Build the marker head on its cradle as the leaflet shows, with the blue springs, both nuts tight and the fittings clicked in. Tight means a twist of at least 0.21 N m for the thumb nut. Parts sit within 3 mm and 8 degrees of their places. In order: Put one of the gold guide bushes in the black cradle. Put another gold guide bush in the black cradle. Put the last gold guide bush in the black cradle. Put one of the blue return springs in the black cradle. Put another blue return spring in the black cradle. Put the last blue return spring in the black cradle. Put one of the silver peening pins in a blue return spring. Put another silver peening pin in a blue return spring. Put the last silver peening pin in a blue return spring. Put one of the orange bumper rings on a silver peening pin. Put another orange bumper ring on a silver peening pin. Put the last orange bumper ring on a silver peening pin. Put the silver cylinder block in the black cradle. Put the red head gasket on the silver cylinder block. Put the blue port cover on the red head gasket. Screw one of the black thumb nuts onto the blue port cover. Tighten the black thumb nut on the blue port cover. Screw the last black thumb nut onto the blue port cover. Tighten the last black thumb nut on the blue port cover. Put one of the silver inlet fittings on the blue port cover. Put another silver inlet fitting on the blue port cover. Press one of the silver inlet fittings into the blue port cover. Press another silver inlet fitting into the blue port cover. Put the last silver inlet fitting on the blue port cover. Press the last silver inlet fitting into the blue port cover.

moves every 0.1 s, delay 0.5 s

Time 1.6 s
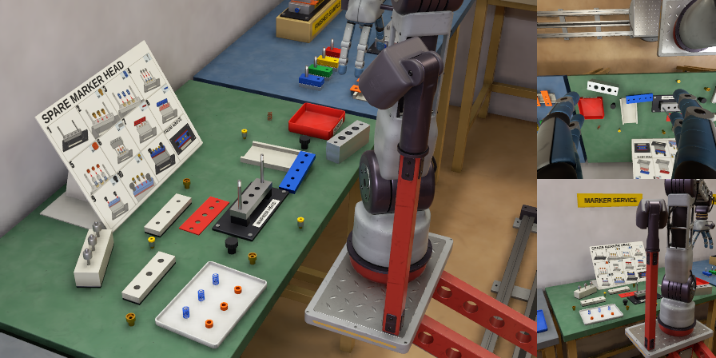C534 R553688653500600501457501410126t518426647i518574647m482574647r482426647e564611560

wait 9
R501500502500502500500
R506500510500510500500t500504500i500496500m500496500r500504500
R511500520500521500500t500507500i500493500m500493500r500507500
R517500531500532500500t500510500i500491500m500491500r500509500
R521500538500539499500t500510500i500490500m500490500r500510500
R524500542500543499500t500508500i500490500m500490500r500510500
R524500542500544499500t500506500i500489500m500489500r500511500
R524500542500544500500t500505500i500489500m500489500r500511500
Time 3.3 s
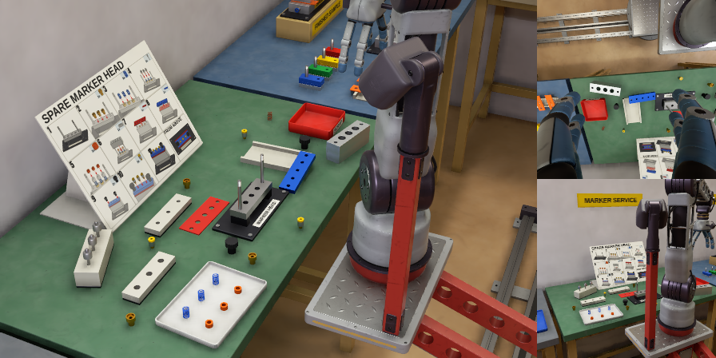C534 R555688657500600501444500417123t518430647i518569647m482569647r482431647e564610564

R523500542500544500500t500506500i500489500m500489500r500511500
R523500541501543499500t500507500i500489498m500489498r500511498
R522501539501541499500t500508500i500489493m500489493r500511493
R518500531500533499500t500508500i500489489m500489489r500511489
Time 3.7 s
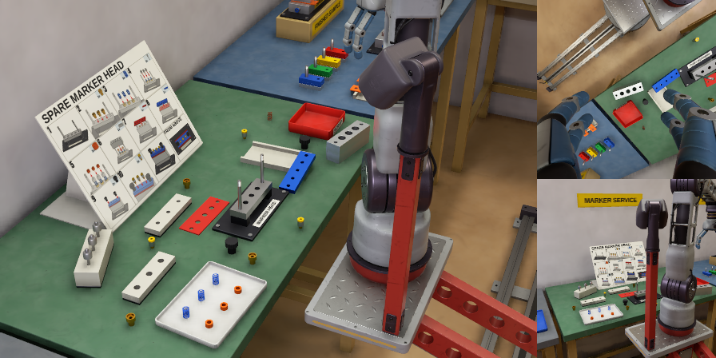C534 R565688674500600500407500462099t518442647i518557647m482557647r482443647e563610580

R513500521500523500500t500508496i500490486m500490486r500510486
R507500512501513500500t500508492i500491490m500491490r500509490
R504500506501507500500t500509490i500491495m500491495r500509495
R501500503t500509488i500490499m500490499r500510499
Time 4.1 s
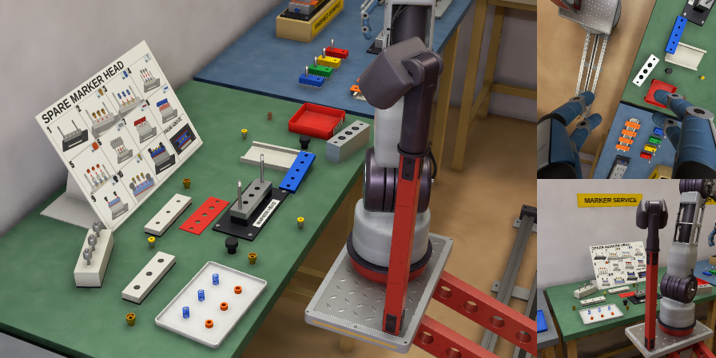C534 R575688691500600500403500523076t518450647i518542644m482542644r482458644e565613597

Rt500509491i500495499m500495499r500505499
Rt500509495i500495500m500495500r500505500
Rt500507499i500496500m500496500r500504500
Rt500506500i500496500m500496500r500504500
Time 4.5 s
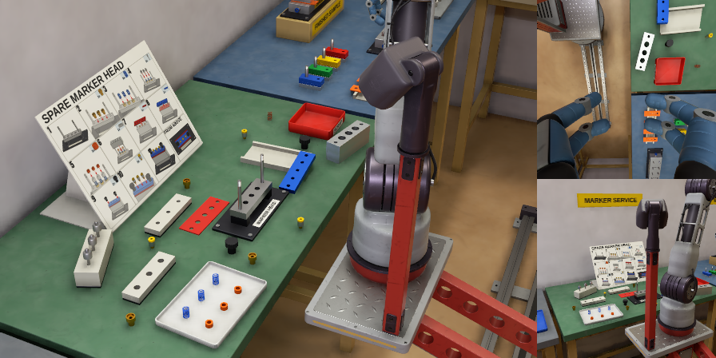C534 R578688697500600500411500545051t518462639i518529631m482529631r482471631e567615604

Rt500505500 B500499503
Rt500502499 B500498511
Rt500504498i500495498m500495498r500505498 B500496522
Rt500501500i500499500m500499500r500501500 B500494534
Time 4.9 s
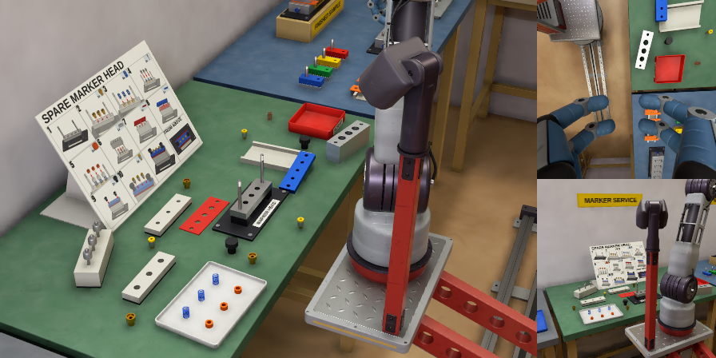C534 R579688697500600500411500545033t518473631i518522631m482522631r482478631e567615604

Rt500501500i500499500m500499500r500501500 B500492544
Rt500501501i500502501m500502501r500498501 B499491554
B499489562
B499487570
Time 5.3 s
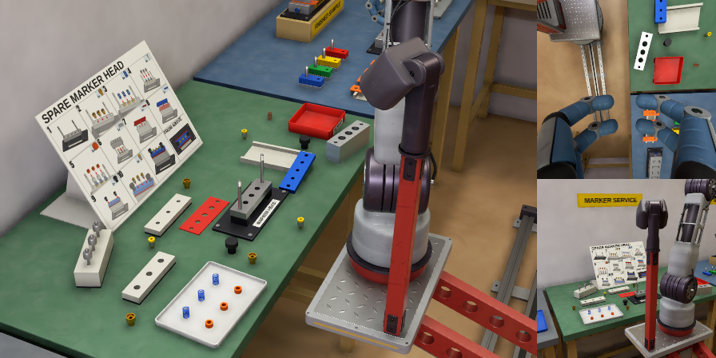C534 R574688696500600500410500543025t518478630i518519630m482519630r482481630e565615603

Rt500501500 B497486575
B496486579
B496485582
B495485584
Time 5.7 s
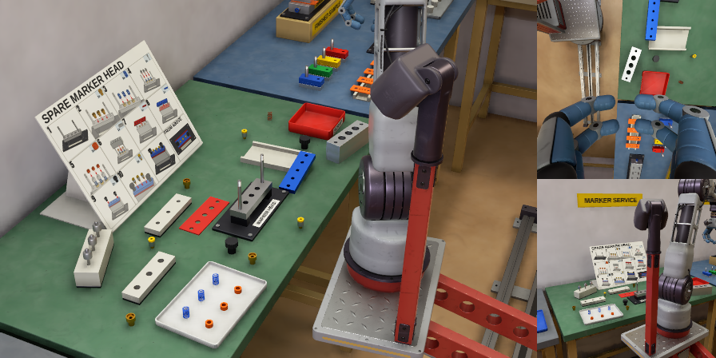C534 R554688690500600500404500529023t518480631i518519630m482519630r482481630e558615596

B494485583
B493486580
B492488576
B493489571
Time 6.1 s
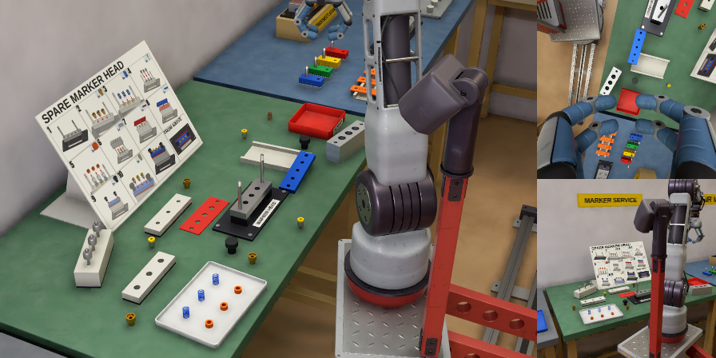C534 R526688674500600500400500507022t518481631i518519631m482519631r482481631e552615584

B494491564
B494493556
B494494546
B495495536
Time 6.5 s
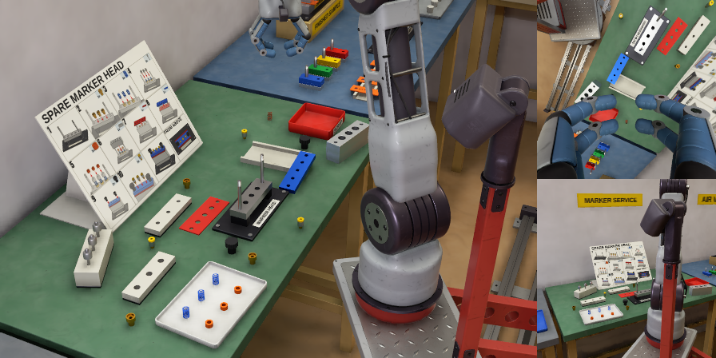C534 R503688652500600500401500483022t518481631i518519631m482519631r482481631e549615570

B497497525
B499498514
hold
hold
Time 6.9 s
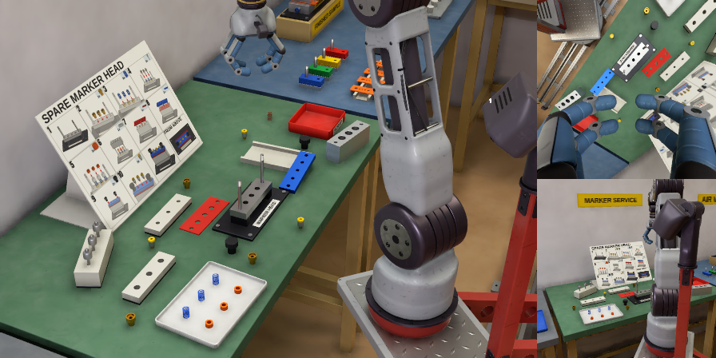C534 R491688632500600500406500467022t518481631i518519631m482519631r482481631e550615559

hold
hold
hold
R494512504500503500500
